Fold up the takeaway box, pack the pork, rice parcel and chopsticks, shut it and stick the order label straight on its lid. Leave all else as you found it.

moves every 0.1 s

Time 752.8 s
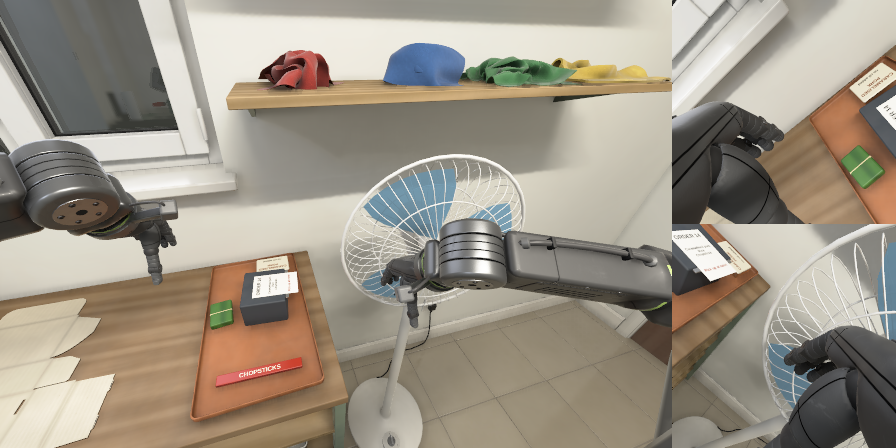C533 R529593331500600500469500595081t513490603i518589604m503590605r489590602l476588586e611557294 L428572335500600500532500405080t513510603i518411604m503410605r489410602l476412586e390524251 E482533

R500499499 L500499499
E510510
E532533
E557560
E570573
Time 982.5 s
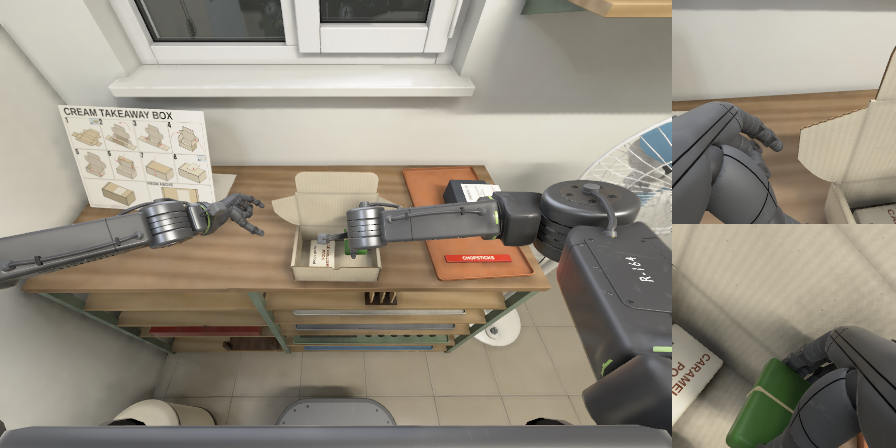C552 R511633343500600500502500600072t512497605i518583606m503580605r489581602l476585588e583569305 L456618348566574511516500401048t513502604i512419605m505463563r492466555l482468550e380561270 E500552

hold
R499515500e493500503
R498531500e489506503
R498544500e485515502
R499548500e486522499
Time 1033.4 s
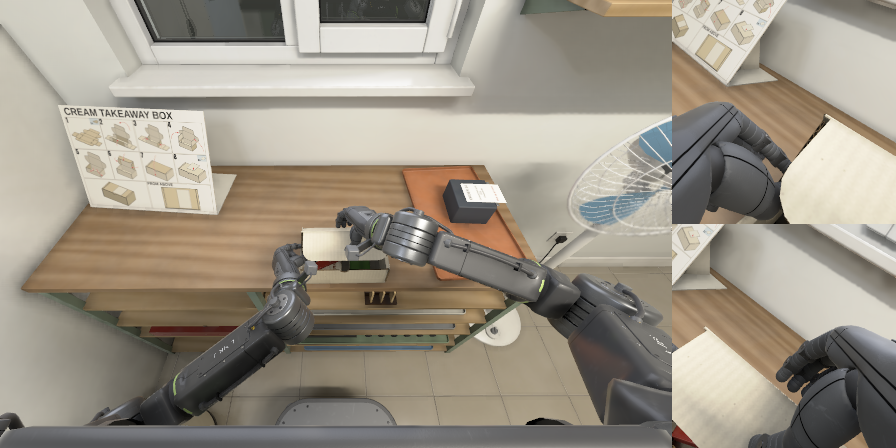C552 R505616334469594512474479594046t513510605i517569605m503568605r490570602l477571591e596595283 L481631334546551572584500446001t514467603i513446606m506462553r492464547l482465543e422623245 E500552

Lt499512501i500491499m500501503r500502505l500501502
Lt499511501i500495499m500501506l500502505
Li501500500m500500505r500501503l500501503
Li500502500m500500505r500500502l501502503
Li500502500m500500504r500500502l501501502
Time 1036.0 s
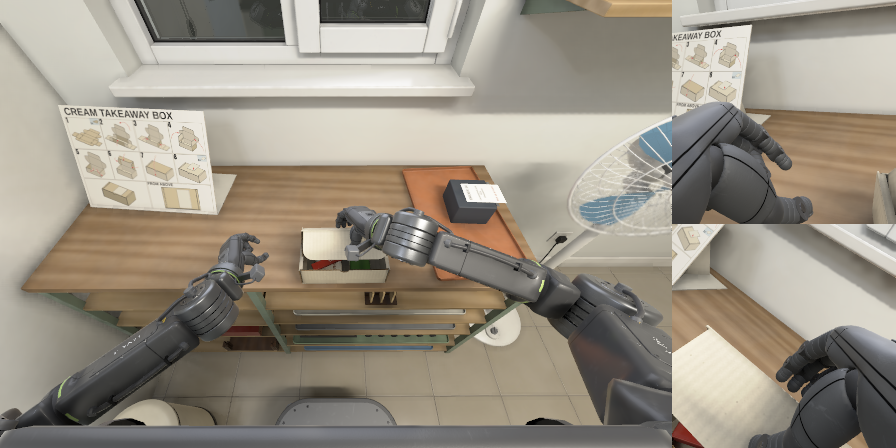C552 R505616334469594512474479594046t513510605i517569605m503568605r490570602l477571591e596595283 L458623330541574554557526422015t513480605i513441605m506464562r492466555l482468550e395607241 E500552

hold
hold
R500507499507501503500
R500515498514501504500
R501522498515500505500
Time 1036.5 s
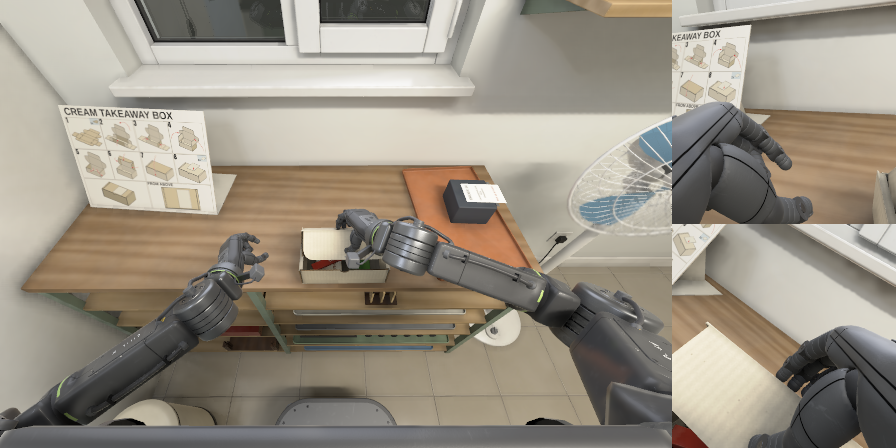C552 R505618334467592520475471592047t513510604i517569605m503568605r490569602l477571591e597597280 L458623330541574553556526421015t513480605i513441605m506464562r492466555l482468550e395607241 E500552

R501525500514500504500t500501500e504515478
R501527501511500503500e502514480
R500527500510500502500
R500521499507500502500i500499500
hold
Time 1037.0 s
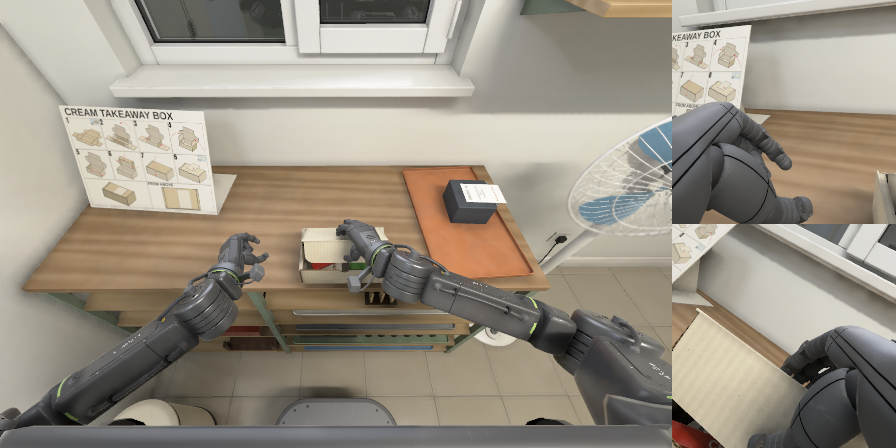C551 R505627335463587532476458588047t513510604i518569605m503569605r490569602l477571591e597603273 L458623330541574553556526421015t513480605i513441605m506464562r492466555l482468550e395607241 E500552

hold
Rt499501500
hold
Ri500498500
R500502499501500500500t498501500
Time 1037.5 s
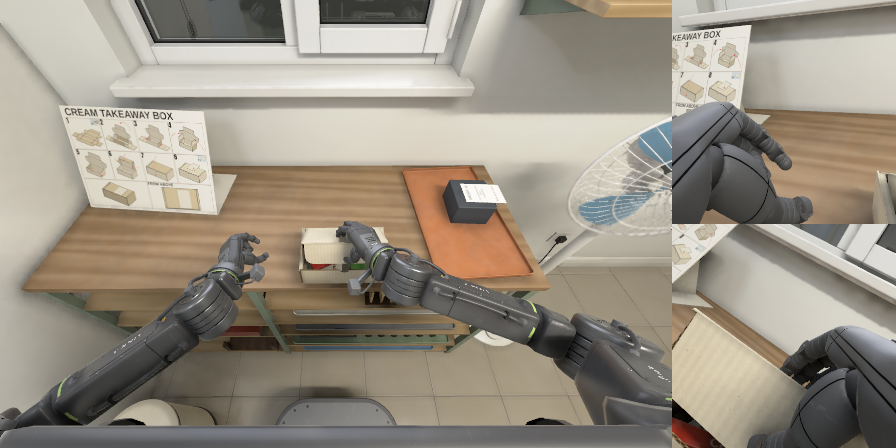C551 R505628335463587533476457587047t513510604i518569605m503569605r490569602l477571591e597604271 L458623330541574553556526421015t513480605i513441605m506464562r492466555l482468550e395607241 E500552

R500507497507500502500
R501512493513500503500
R501514487514500503500t498502500
R501513483510500502500
R500511482502501499500
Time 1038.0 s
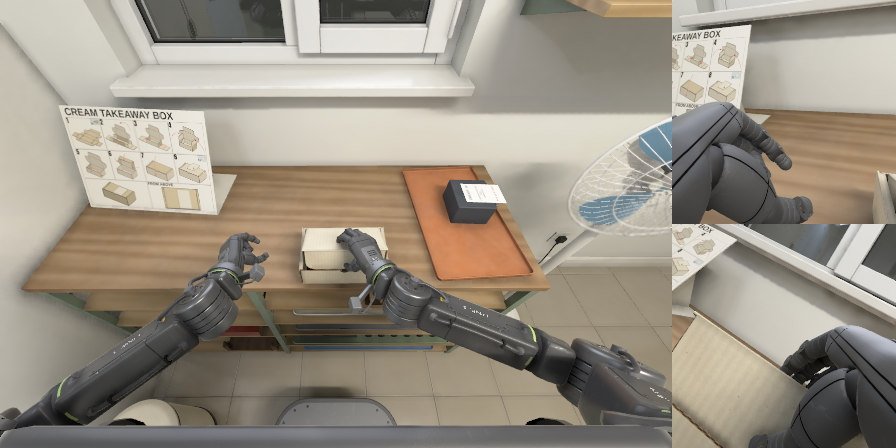C552 R506632332460581544478445581049t512509605i518570605m503571606r490570602l477571591e597608263 L458623330541574553556526421015t513480605i513441605m506464562r492466555l482468550e395607241 E500552

R499509483493501496500m500497499
R499509485486502493500t500503500i500499500m500498499l500498500
R499509487483502490500t501508500i500497500l500496500
R499510489481502489500i500497500m500497500r500499500
R499511490480501489500t501498500i500499500l500502500e492493524
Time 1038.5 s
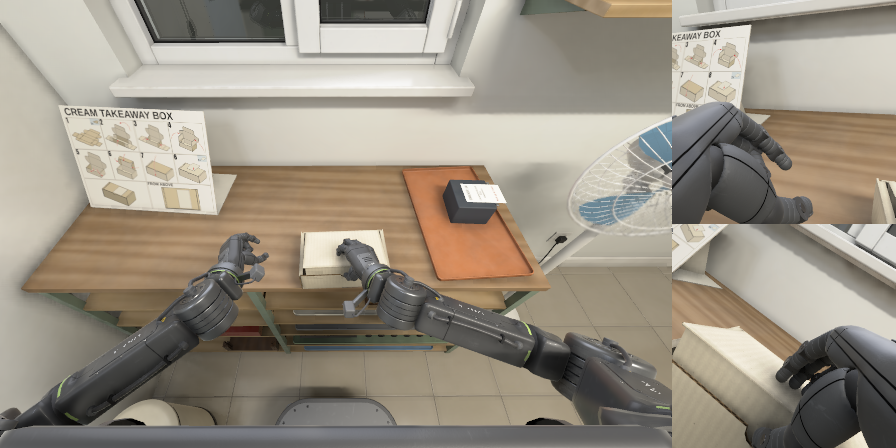C552 R506636327470591529476463590042t512516605i518568605m503572605r490570602l477567591e596608266 L458623330541574553556526421015t513480605i513441605m506464562r492466555l482468550e395607241 E500552

R499512492481501490500t500495500l501503500
R499513494483501492500m500495500
R499510497488500494500m500494500l500501500
R500506498493500497500m500494500
hold
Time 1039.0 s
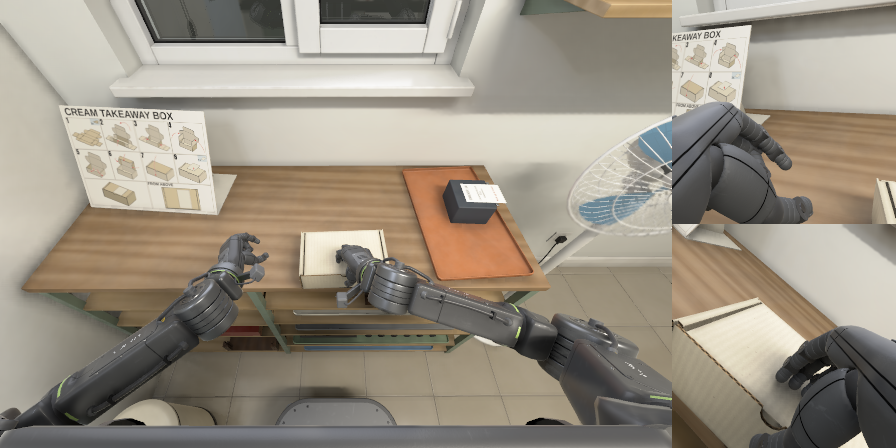C551 R505639325479597513474481595047t512511605i518568605m503571605r490569602l477571591e593607272 L458623330541574553556526422015t513480605i513441605m506464562r492466555l482468550e395607241 E500552

Rm500494500
Rm500493500
Rm500492500
R501504499500500500500 L501499500500501501500t500503500i500498500
R506501499506499502500m500491500 L502497502501507504500
R513498499513498504500 L503494504501513507500
R521499501517498505500m500491500 L503492505501519509500
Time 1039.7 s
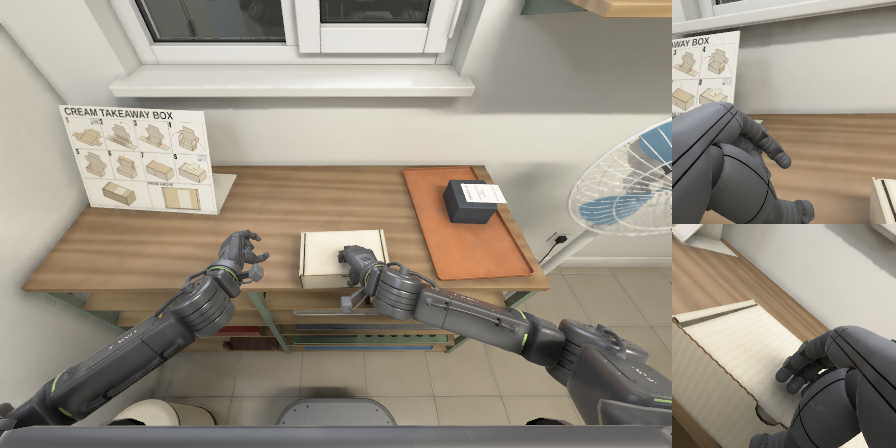C552 R508639325477595520473474593043t512510605i518568605m504564605r490569602l477571591e595606270 L459622331542576550549528417018t512482605i513439605m506463563r492466555l482468550e394605242 E500552

R524500505517498505500 L504491505501521511500
R519501512512498504500m500503500 L504490506501522511500
R511501519m500506500 L504490506501522511500
R505500524m500506500 L504490507501523511500
R501499527e495495515 L504491507501523511500
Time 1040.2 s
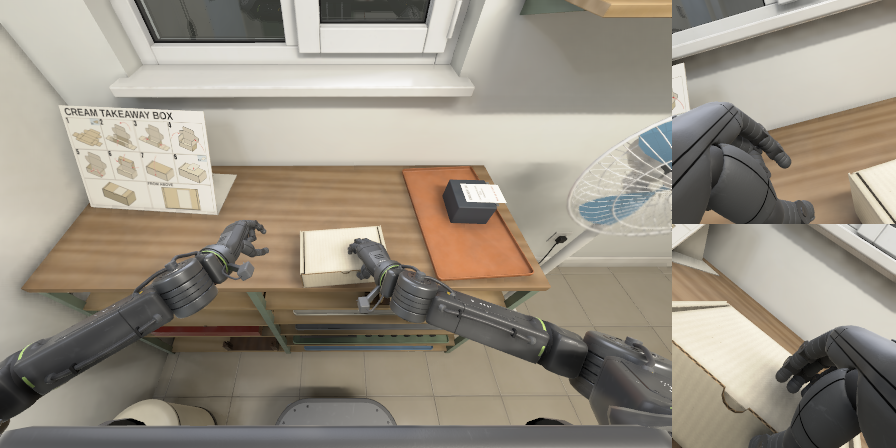C551 R513639332473591531473461588046t512509605i518568605m504568605r490569602l477571591e600605265 L460619333543582538517535408019t512483605i513439605m506463563r492466555l482468550e386595248 E500552

R500499528e494495517 L504491507501523511500
R500498526e494495516 L503491506501522511500
R504491512e501494509 L504490506501522511500
R509481497501500500500e510490501 L504490506502522511500
R514466490502501501500e518484497 L505489506502523511500
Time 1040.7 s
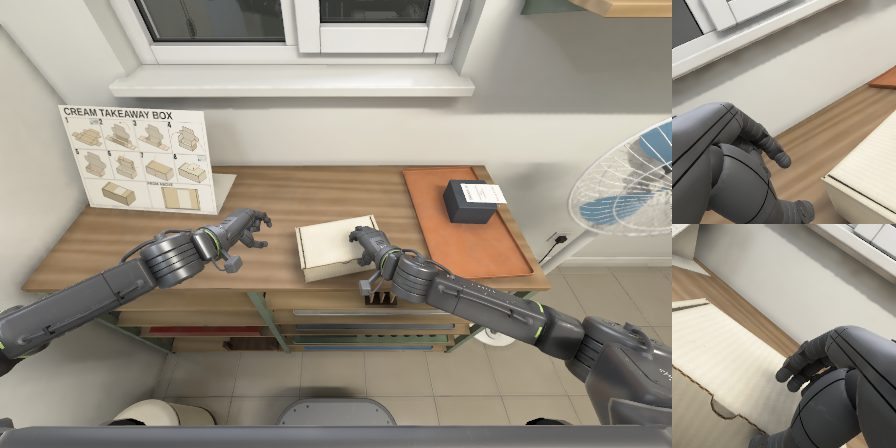C552 R514636337473591532473461588046t512510605i518568605m504568605r490569602l477571591e600602269 L462616336540588527483536408019t512483605i513439605m506463563r492466555l482468550e381584255 E500552

R518456491503500501500e522478498 L504490506501523511500
R520449495504500501500e524474500 L505490506501522511500
R520448497504500501500 L504490507501522511500
R515462498 L504490506501522511500
R508477498 L505490506501521510500
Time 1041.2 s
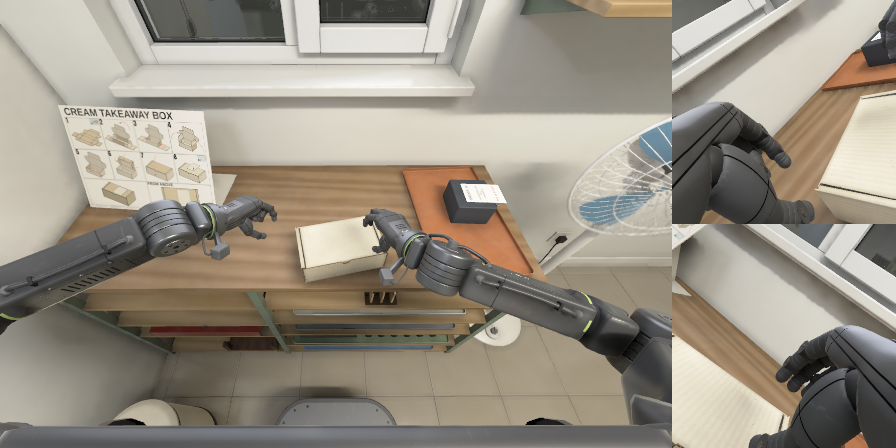C552 R521618336471589536474457586046t512510605i518568605m504568605r490569602l477571591e609593269 L463613338532593517451532419019t512483605i513439605m506463563r492466555l482468550e380575263 E500552

L504492503501516507500
hold
hold
hold
hold
hold
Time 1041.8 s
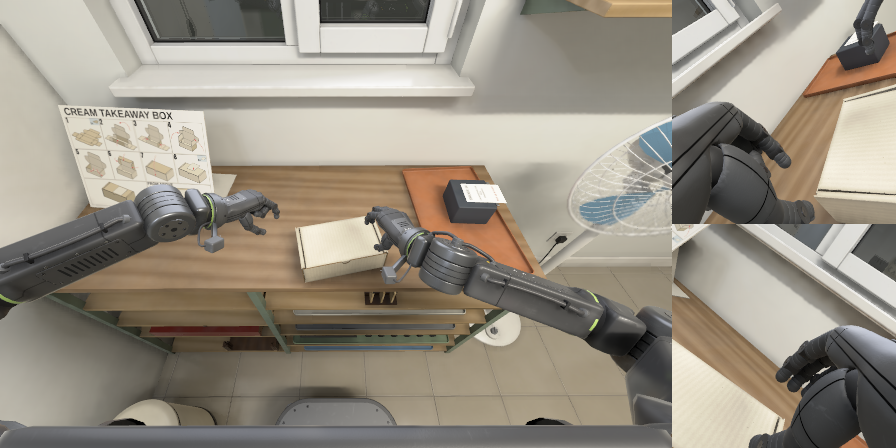C552 R521616336471589536474457586046t512510605i518568605m504568605r490569602l477571591e610592269 L464611339530594514441530425019t512483605i513439605m506463563r492466555l482468550e381573266 E500552

B500499500
B501492500
B502480500
R504500500 L503499500500500501500 B503466500
L506499500 B503454499
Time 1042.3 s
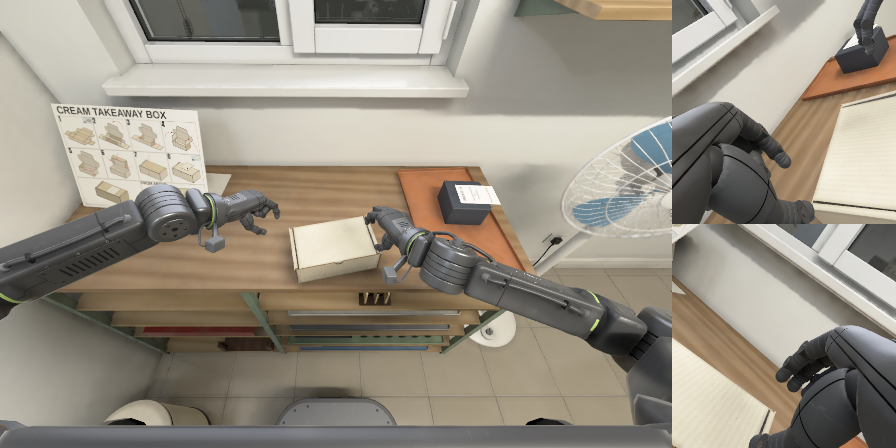C552 R523616336472589536474457586046t512510605i518568605m504568605r490569602l477571591e612592269 L465611339530594514441530425019t512483605i513439605m506463563r492466555l482468550e383573267 E500552

B504445499
B505441500
B505441500
B504445499
B504452499
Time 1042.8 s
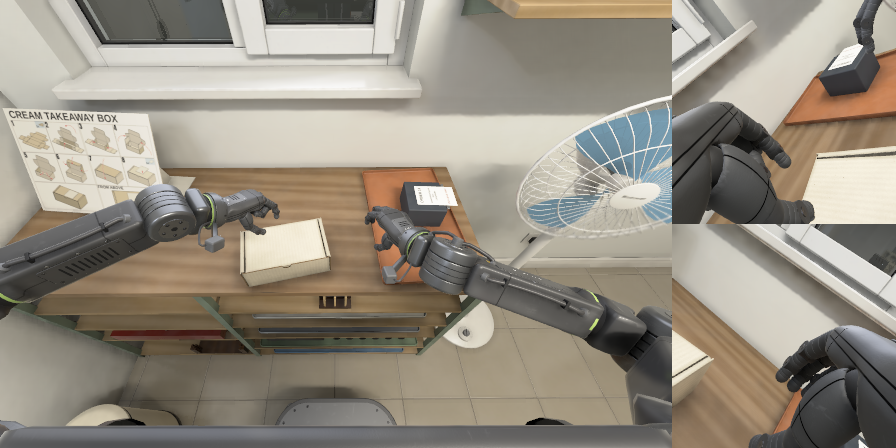C552 R521617336471589536474457586046t512510605i518568605m504568605r490569602l477571591e609592269 L464611339529595514441529425019t512483605i513439605m506463563r492466555l482468550e380573266 E500552

B503462500
B502475500
hold
hold
hold
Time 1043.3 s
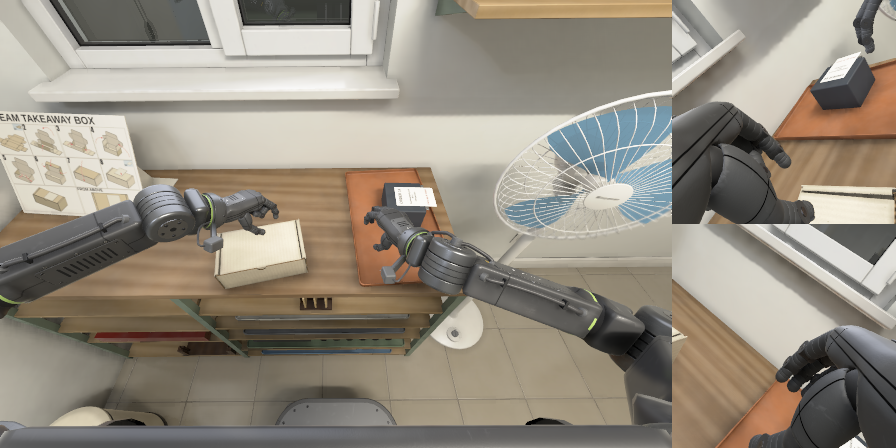C552 R521617336471589536474457586046t512510605i518568605m504568605r490569602l477571591e608592269 L463611339529595514441530425019t512483605i513439605m506463563r492466555l482468550e380573266 E500552

hold
hold
hold
hold
hold
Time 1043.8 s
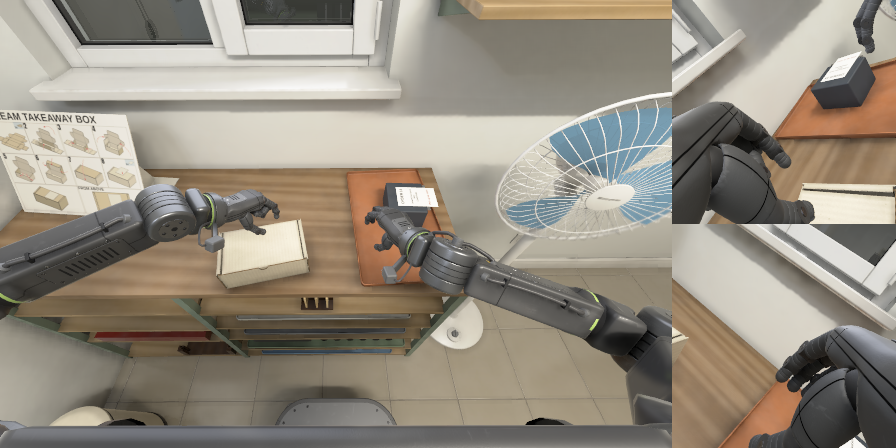C552 R521617336471589536474457586046t512510605i518568605m504568605r490569602l477571591e609592269 L464611339529595514441530425019t512483605i513439605m506463563r492466555l482468550e380573266 E500552

hold
Rt500499500i500501500
Rt500495501i499506501m500492498r500495499l500499500
Rt500488500i497514500m500475483r500480491l502487499
Rt500483499i496517499m501471467r502466471l505467487
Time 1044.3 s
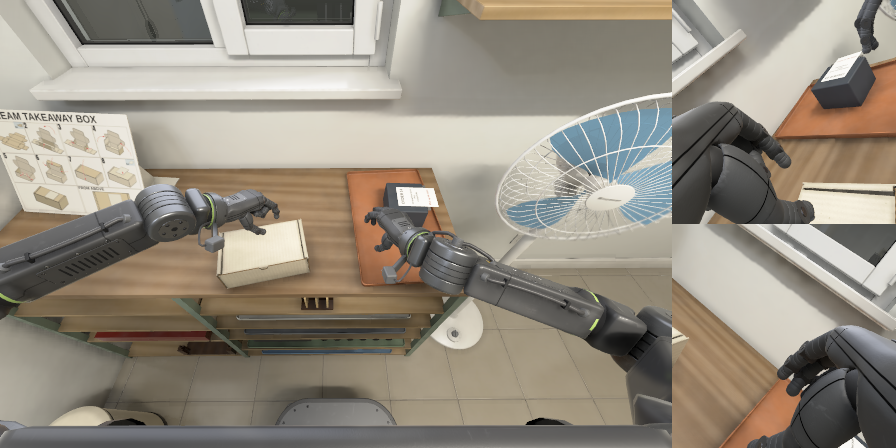C552 R522617336471589536474457586049t512505605i516575606m503557601r489561600l477567591e610592269 L464611339529595514441530425019t512483605i513439605m506463563r492466555l482468550e381573266 E500552

Rt500485498i496514498m502480463r502472459l505464468
Rm501492476r502486467l504478462
Rl501494476
Rm500499496r500500496l500501489
Rr500500498
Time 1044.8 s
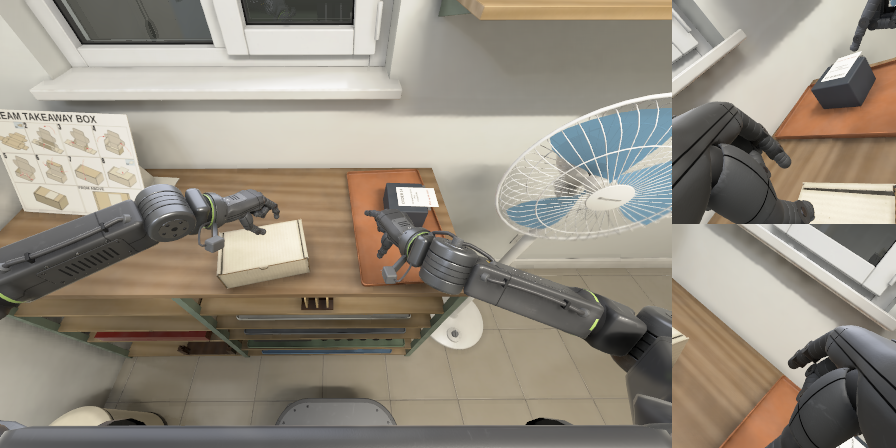C552 R522617336471589536474457586060t512490603i513589604m505536563r492533558l482532552e610592269 L464611339529595514441530425019t512483605i513439605m506463563r492466555l482468550e381573266 E500552

Rr500500498l500501497
hold
hold
Rr500500499
hold
Rr500501499
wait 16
R514502504506496496500t500504501i500496501
R529504510511493493500t500510501i500488501
R541506514516490490500t500515501i500484501
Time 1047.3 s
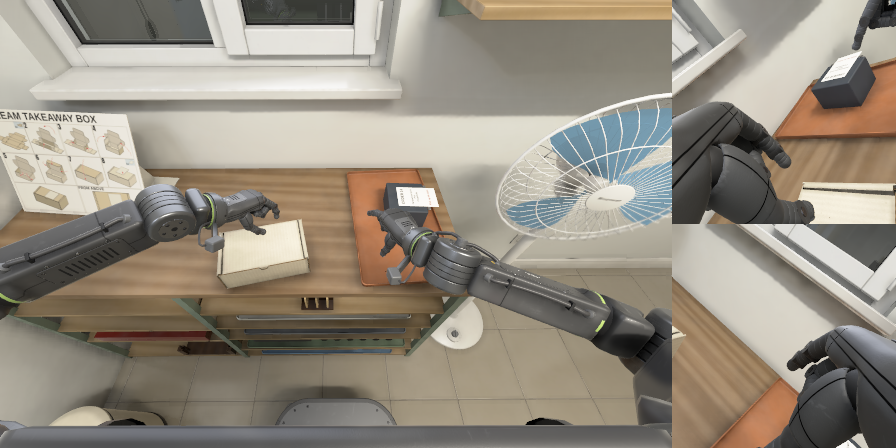C552 R525617337473588539470454583054t512494604i513584605m505536562r492534555l482533550e612590267 L464611339529595514441530425019t512483605i513439605m506463563r492466555l482468550e381573266 E500552

R546507516518489489500t500513500i500486500
R547508516519489488500t500511500i500487500
R546508516519489488500t500512500i500487500
R546508516519489488500t500513500i500488500
R546508516518488488500t500511500i500495500
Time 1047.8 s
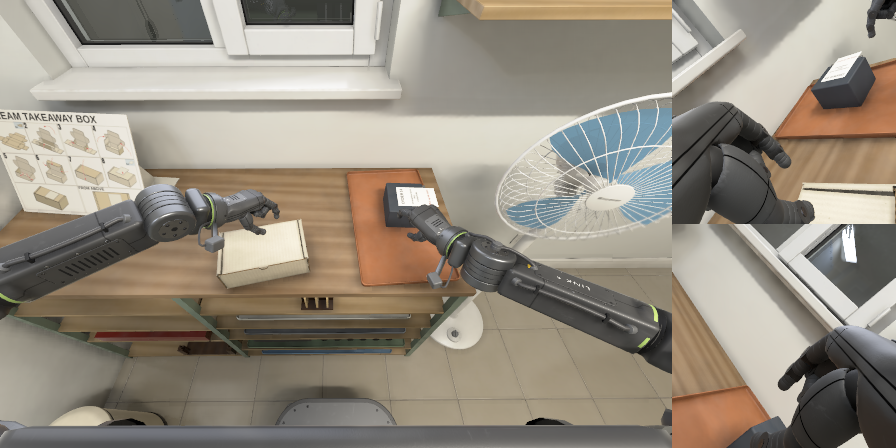C552 R543619345479579557451441564022t512514605i513561605m505536562r492534555l482533550e620584257 L464611339529595514441530425019t512483605i513439605m506463563r492466555l482468550e381573267 E500552

R546508516518488488500t500504500i500496500
R546509516518488488500t501508498i501489498m500500499r500500499l500500499
R547510516518489488500t500501500i500499500m500501500r500499500l500499500
R548511516518489487500t501510498i501492498r500500499
R549512518518490487500t502520494i503483494m500500498r500500498l501500498
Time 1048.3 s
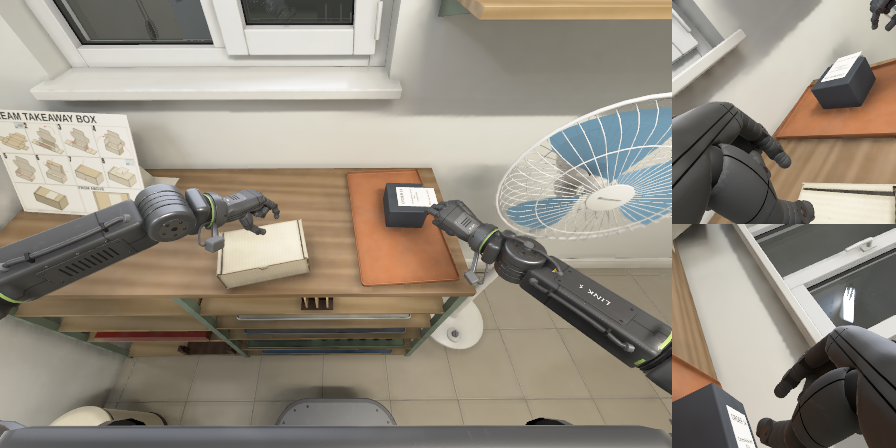C552 R561622353480566572432437538010t513523604i513554604m505537562r492533555l482532550e617592248 L464611339529595514441530425019t512483605i513439605m506463563r492466555l482468550e381573267 E500552

R548514520517490488500t500498501i500503501m500500501r500500501l501500500
R538518524514492491500t499491502i498509503r500500501e470533512
R525523527510494494500l500500501e469528524
R512526530506497497500
R503526529
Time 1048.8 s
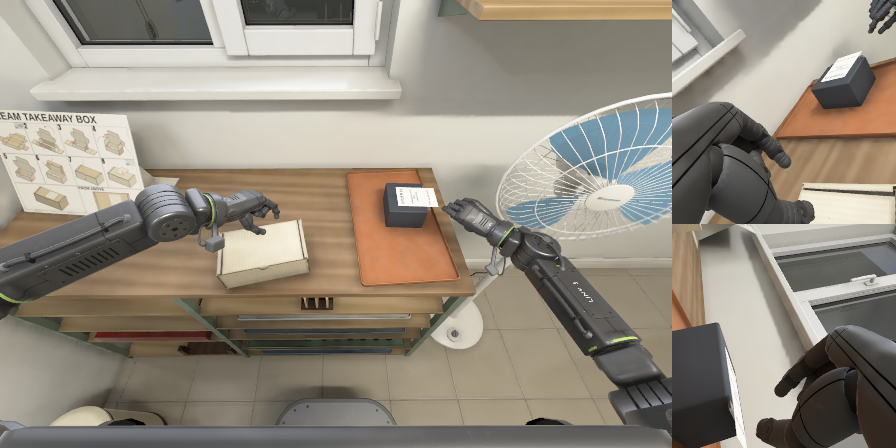C552 R575630363478555581422441519013t513521604i513556606m505537563r492534555l482533550e606605252 L464611339529595514441530425019t512483605i513439605m506463563r492466555l482468550e381573267 E500552

R499519521
hold
hold
hold
hold
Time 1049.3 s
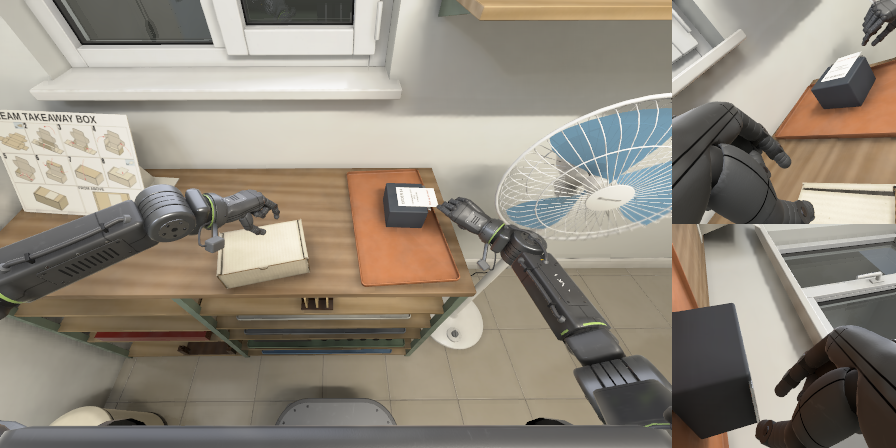C552 R575635369479554581421441518013t513521604i513557606m505537563r492534555l482533550e601607258 L464611339529595514441530425019t512483605i513439605m506463563r492466555l482468550e381573266 E500552

hold
R499502507500498500500
R498506515500496500500
R496507520500494500500
R494507522500494500500
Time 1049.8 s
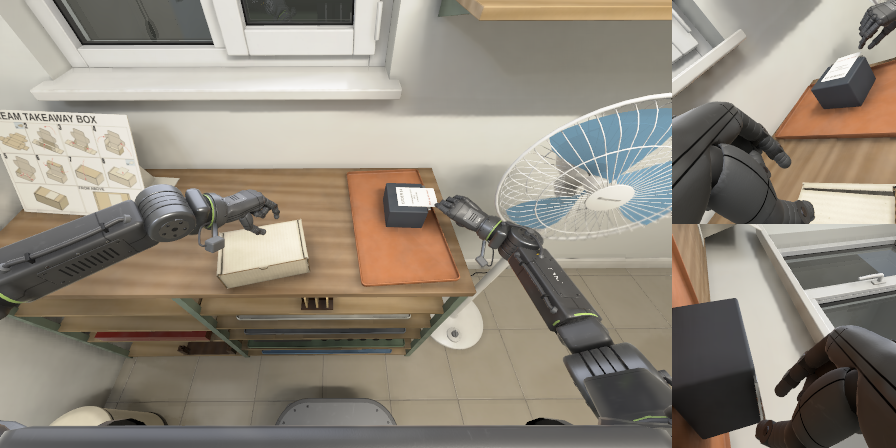C552 R574636372476554581421441516013t513521604i513557606m505537563r492534555l482533550e599607264 L464611339529595514441530425019t512483605i513439605m506463563r492466555l482468550e381573267 E500552

R491505520
R490502517
R491500511
hold
hold
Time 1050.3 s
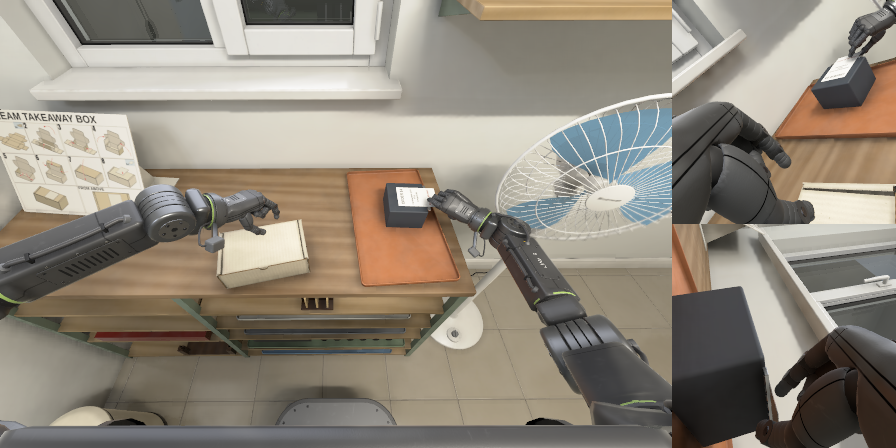C552 R571638379473554580420441513013t513521604i513557606m505537563r492534555l482533550e594605272 L464611339529595514441530425019t512483605i513439605m506463563r492466555l482468550e381573266 E500552

hold
hold
R500500499t500506500i500494500
R501500499
Ri501493500
Rt500505500i501493500
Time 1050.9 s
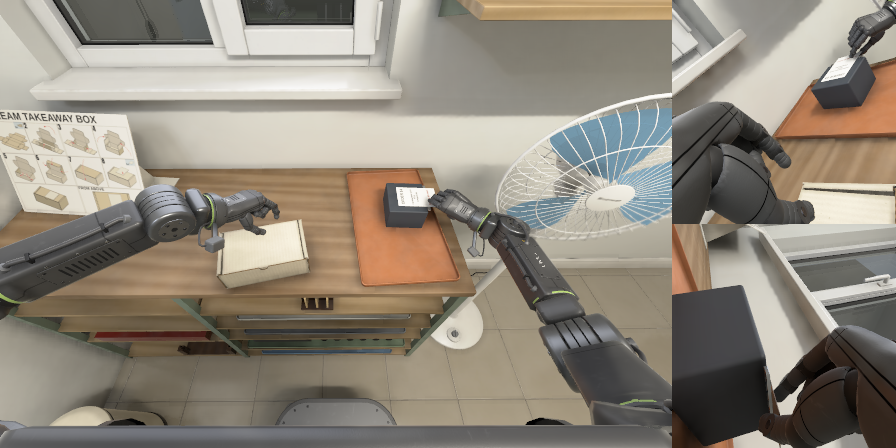C552 R571638379473554580420441513005t513526605i513551606m505537563r492534555l482533550e594605272 L464611339529595514441530425019t512483605i513439605m506463563r492466555l482468550e381573266 E500552

Rt500504500i501496500
Rt500505500i500498499
Rt500502499i501494498
Rt501506498i502489497m500500499r500500499
Rt501510496i502485495m500500497r500500498l500500498
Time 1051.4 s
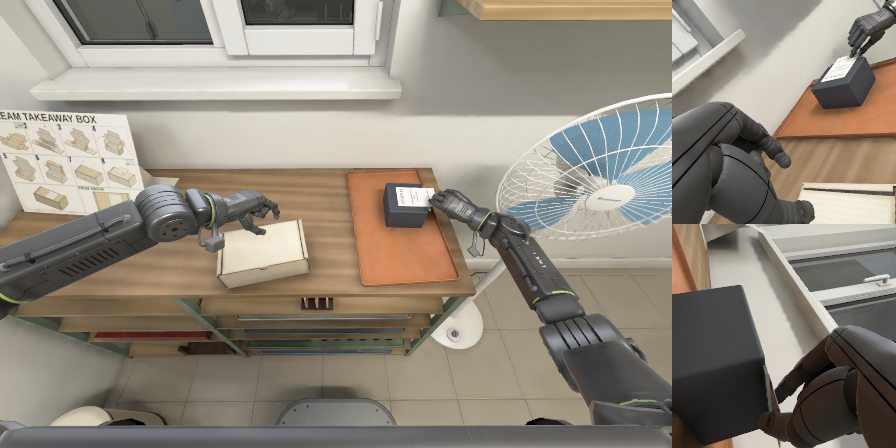C552 R571638379473554580420441513003t513528605i513549606m505537562r492534555l482533550e594605272 L464611339529595514441530425019t512483605i513439605m506463563r492466555l482468550e381573266 E500552

R500498499t501513496i503484495r500500497l501500498
R499491499500500502500m500500497l501500498
R498483499501500504500m500500497r500500498l501500498
R495475499501500506500t501509497i501485494r500500498l500500498
R493469499501500507500t502508497m500500497r500500498l500500498
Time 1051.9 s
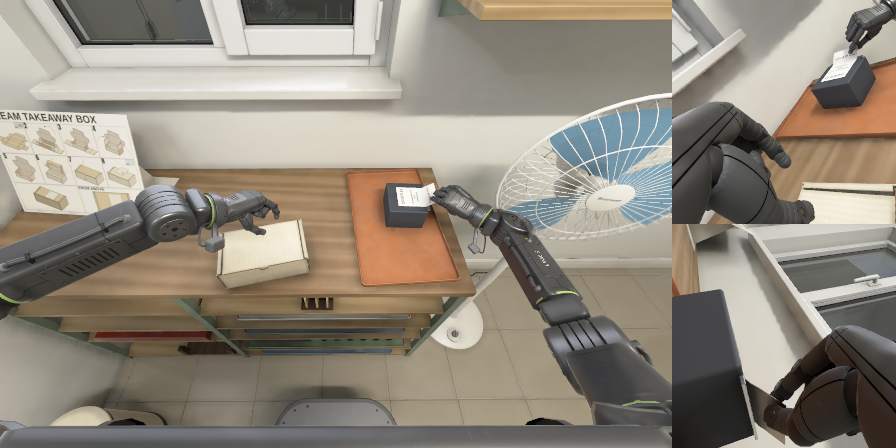C552 R570632379471552580423437513000t513533603i515542605m505537558r492533551l483533546e595605271 L464611339529595514441530425019t512483605i513439605m506463563r492466555l482468550e381573266 E500552

R490465499501500508500r500500498l500500498
R487463499502500508500t502508498i501492497m500500498r500500498
R485461498502500509500m500500498r500500498l500501498
R483459496502500508500t501505499i500496499m500500498r500501498
R480458491502503507500t502505498i501494498m500500498
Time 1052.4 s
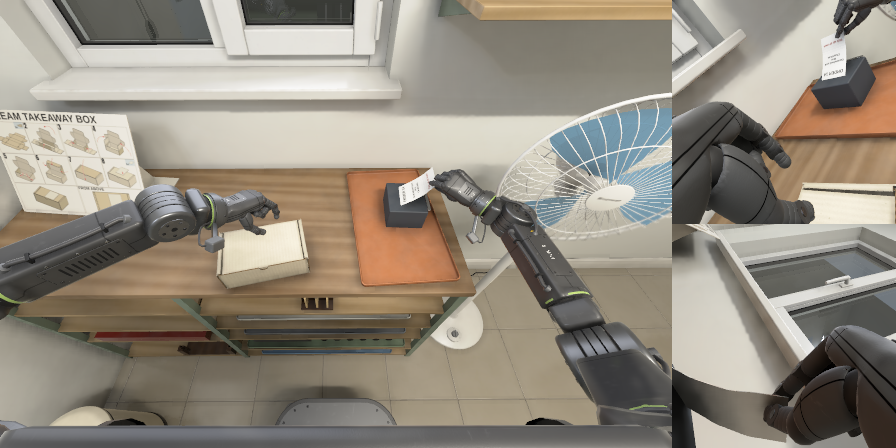C552 R565617379466547581430429512000t513533603i514542605m505537554r492534548l482534544e598604269 L464611339529595514441530425019t512483605i513439605m506463563r492466555l482468550e381573266 E500552

R477460485502507506500i501495498m500501498l500501499
R474470479503512505500i501494497r499501499
R472481476503517504500t502507498i501493497
R471490474503521503500t502508497i501492496l500501500
R471495474504523502500i501492497r500501499
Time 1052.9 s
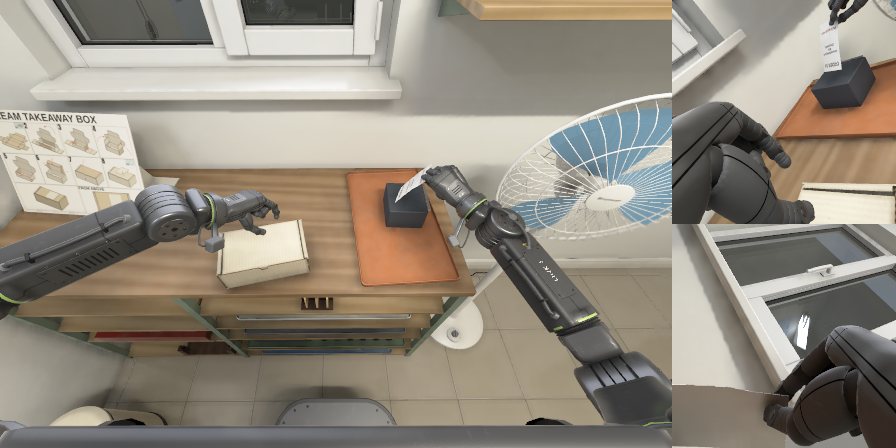C552 R555608371480544588438425523000t513533603i514542605m505538553r491535547l482535543e602606259 L464611339529595514441530425019t512483605i513439605m506463563r492466555l482468550e381573266 E500552

R472497475504524502500i501493497
R473499475504524502500t502506498i501494498
R473499475503524502500t502507498i501492497r500501500e478521485
R473499475503524502500t502506499i501494498
R473499475503524501500t502505499i501495498
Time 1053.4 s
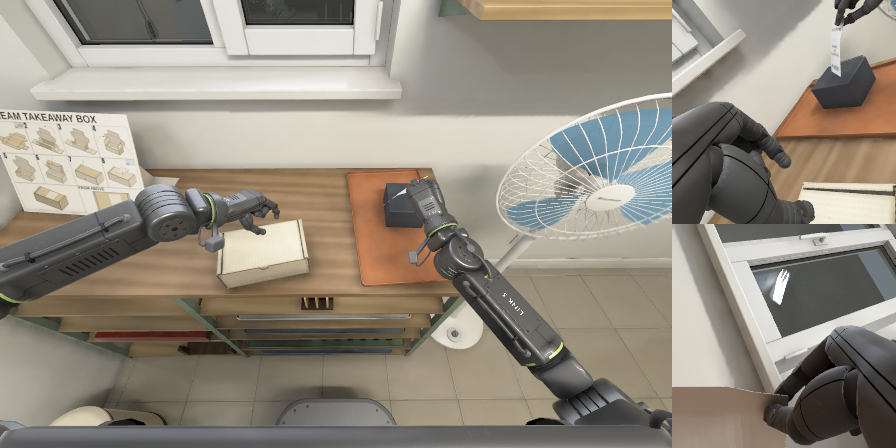C552 R545608362509539591450423538000t513533604i514542605m505538553r492536547l482535543e595614251 L464611339529595514441530425019t512483605i513439605m506463563r492466555l482468550e381573267 E500552

R473499476502524501500t502504499i500496499m500500501r500500501
R473499477502524501500t502505498i501495498
R473500477502524501500t502506498i501493497
R473499477503525501500t503507497i502492496r500500499e438521489
R473499477503525501500t503508497i502491497m500500499e443515494
